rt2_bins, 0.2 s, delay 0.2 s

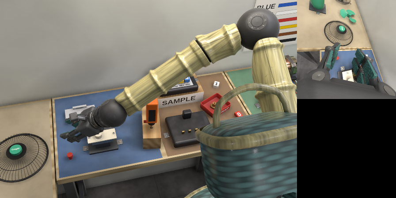R 640 284 1038, 44 59 -67, 88 -44 19, 47. Camera -137 248 1950, 66 -21 -72, -29 -96 1

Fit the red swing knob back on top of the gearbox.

0 128 130 102 142 132 104 151
